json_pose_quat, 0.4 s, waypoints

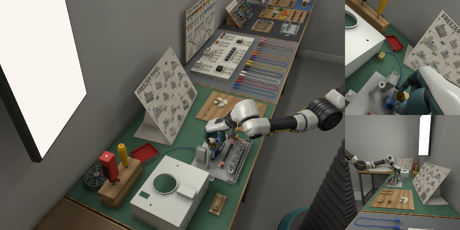R 606 -304 92, 0 0 -100, 71 -71 0, 11, tips 16 28 124, 16 64 126, 7 44 66, -10 42 59, -21 41 53. Base. Camera 994 415 927, -22 -73 -64, -95 32 -3
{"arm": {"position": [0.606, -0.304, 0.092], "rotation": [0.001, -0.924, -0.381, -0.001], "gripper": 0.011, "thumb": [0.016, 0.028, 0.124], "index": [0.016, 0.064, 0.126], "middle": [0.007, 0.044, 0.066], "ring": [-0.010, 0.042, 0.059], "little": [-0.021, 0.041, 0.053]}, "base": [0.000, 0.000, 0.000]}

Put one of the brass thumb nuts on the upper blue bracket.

{"arm": {"position": [0.607, -0.304, 0.085], "gripper": 0.000, "thumb": [0.016, 0.033, 0.123], "index": [0.016, 0.058, 0.124], "little": [-0.021, 0.041, 0.054]}, "base": [0.000, 0.000, -0.001]}
